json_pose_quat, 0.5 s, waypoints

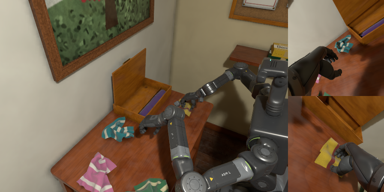R 487 -210 18, 3 0 -100, 100 1 3, 37, tips 15 21 124, 21 74 125, 4 73 125, -13 73 122, -28 75 109. L 559 220 162, 9 0 -100, -100 0 -9, 37, tips 15 -21 124, 21 -73 125, 4 -73 125, -13 -73 122, -27 -75 109. Camera 237 894 982, 37 -69 -62, -88 -47 0
{"right": {"position": [0.487, -0.210, 0.018], "rotation": [0.013, 0.705, 0.709, 0.012], "gripper": 0.037, "thumb": [0.015, 0.021, 0.124], "index": [0.021, 0.074, 0.125], "middle": [0.004, 0.073, 0.125], "ring": [-0.013, 0.073, 0.122], "little": [-0.028, 0.075, 0.109]}, "left": {"position": [0.559, 0.220, 0.162], "rotation": [0.034, -0.708, 0.705, -0.033], "gripper": 0.037, "thumb": [0.015, -0.021, 0.124], "index": [0.021, -0.073, 0.125], "middle": [0.004, -0.073, 0.125], "ring": [-0.013, -0.073, 0.122], "little": [-0.027, -0.075, 0.109]}}

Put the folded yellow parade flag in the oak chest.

{"right": {"position": [0.489, -0.210, 0.031], "gripper": 0.040, "thumb": [0.015, 0.020, 0.124], "index": [0.021, 0.075, 0.125], "middle": [0.004, 0.074, 0.125], "ring": [-0.013, 0.074, 0.122], "little": [-0.028, 0.076, 0.109]}, "left": {"middle": [0.004, -0.072, 0.125]}}
